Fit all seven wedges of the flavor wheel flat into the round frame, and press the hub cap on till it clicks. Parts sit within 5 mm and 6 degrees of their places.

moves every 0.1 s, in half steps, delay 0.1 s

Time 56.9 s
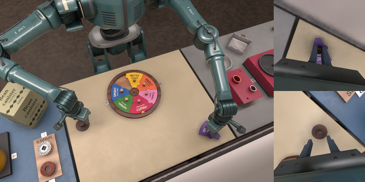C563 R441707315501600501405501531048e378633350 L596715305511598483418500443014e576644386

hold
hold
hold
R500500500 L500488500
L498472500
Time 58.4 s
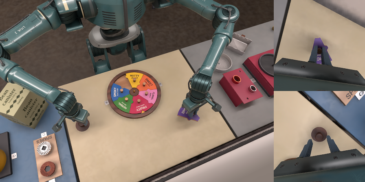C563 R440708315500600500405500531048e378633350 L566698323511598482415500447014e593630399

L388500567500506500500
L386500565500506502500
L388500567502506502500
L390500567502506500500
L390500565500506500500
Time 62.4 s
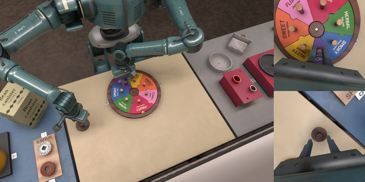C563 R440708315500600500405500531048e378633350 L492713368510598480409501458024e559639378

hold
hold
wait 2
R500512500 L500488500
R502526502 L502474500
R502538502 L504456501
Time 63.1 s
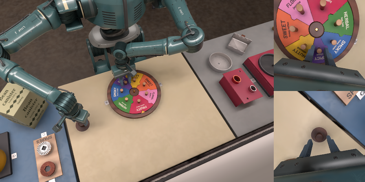C563 R440710315500600500405500531048e378633350 L492711368510598480409501458031e560638377

R500542500 L512446500
R500534500 L538456502
R500520500500500500460 L566476503
R500506500500500500460 L592492505
R500500500500498500460 L609498505
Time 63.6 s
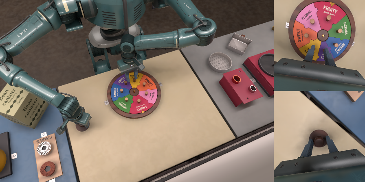C563 R441718315500600500405500531039e380636348 L502701369510598480409500458031e569631381

R500500500500500500466 L614500506
R500500500500500500500 L616500507500498498500
L616500507
L614502506
L611500506498500500500
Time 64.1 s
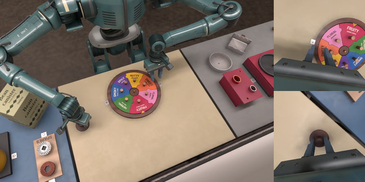C563 R440718315500600500405500531029e380636348 L534701370510598480409501458031e595627401

L601500504
L576502504
L550502502500498498500
L526500500
hold
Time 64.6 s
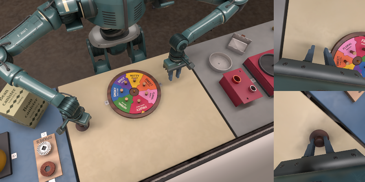C563 R440718315500600500405500531029e380636348 L555701371511597480410501457031e608626423

hold
hold
hold
R500488500
R500472500
R502446500
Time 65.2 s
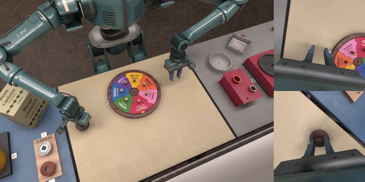C563 R440717315500600500405500531029e380636349 L555701371511597480410501457031e609626424

R506428503
R522434516
R542454531
R567478547e533488471
R585494560
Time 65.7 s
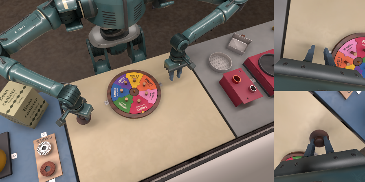C563 R447701319500600500405500531029e379632349 L555701371511597480410501457031e608626424

R594500568
R596500568
R596500568
R596500570
R598500571e601502464
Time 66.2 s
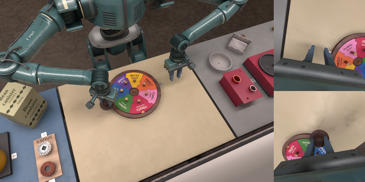C563 R473701337500600500405500531029e397632337 L555701371511597480410501457031e609626424

R596500568
R591502565
R581506560
R565512547
R549520534
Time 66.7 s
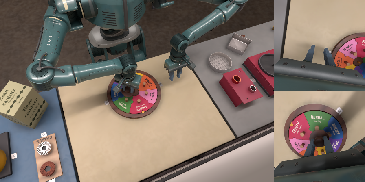C563 R497702354500600500405500531029e426635330 L555701371511597480410501457031e608626424

R529524521
R513524510
R504520503
R500514500
R500508500
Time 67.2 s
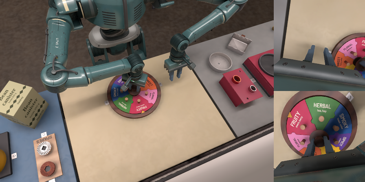C563 R502708358500600500405500531029e435639331 L555701371511597480410501457031e608626424

hold
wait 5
R500502500
R500506500
R500512500500500498500
R500514500
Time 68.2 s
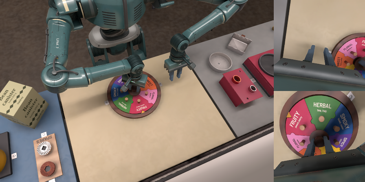C563 R502709358500600500405500531029e435640331 L555701371511597480410501457031e608626424

R498516500
R500516500
R500518500
R500518500
R500520500e506502501
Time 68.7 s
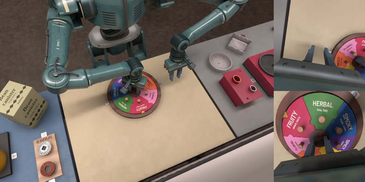C563 R502713357501600500405501531029e435642331 L555701371511597480410501457031e609626424

R500524500e502504500
R500528500e502512502
R500530500
R500532502
L502502498
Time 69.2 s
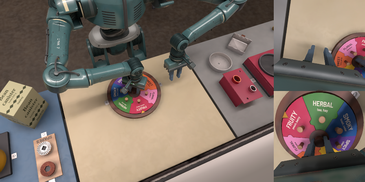C563 R502713357500600500405500531029e435641331 L555701371511597480410501457031e608626424

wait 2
R500526502
R500522502
R500514502
R500506502
R500502500
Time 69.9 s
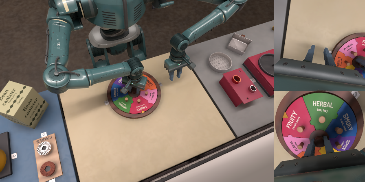C563 R502713357500600500405500531029e435641331 L555702371511597480410501457031e609626424

R500498500
hold
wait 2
R500498500500500500524
hold
hold
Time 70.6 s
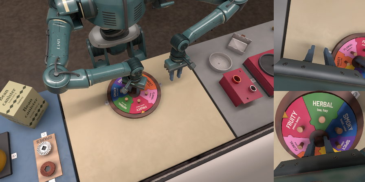C563 R502713357500600500405500531030e435641331 L555701371511597480410501457031e609626424

hold
hold
hold
R500498500
R500492500
R500480500
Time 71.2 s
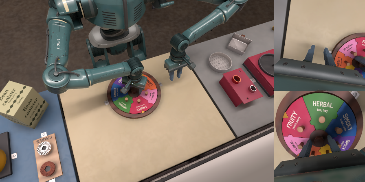C563 R502713357500600500405500531053e435641331 L555701371511597480410501457031e609626424

R500462500
R500448502
R497438504
R494436509
R491434517
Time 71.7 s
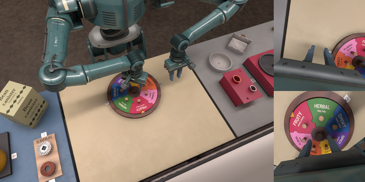C563 R502704358501600500405501531053e434635330 L555701371511597480410501457031e609626424

R490438525
R490442527
R491456521
R494474513
R497488506
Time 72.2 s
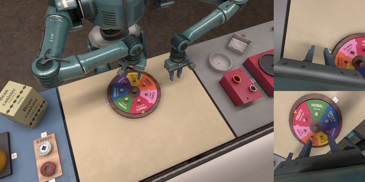C563 R500686364501600500405501531053e433627330 L555701371511597480410501457031e609626424

R500496502
hold
hold
hold
hold
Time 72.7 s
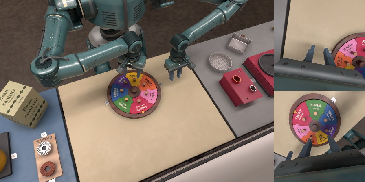C563 R500684364500600500405500531053e433627330 L555701371511597480410501457031e609626424

hold
hold
hold
hold
hold
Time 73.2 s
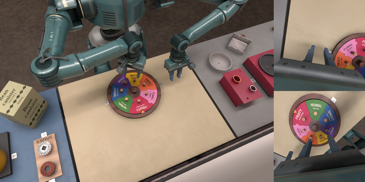C563 R500684364500600500405500531053e434627330 L555701371511597480410501457031e609626424

done
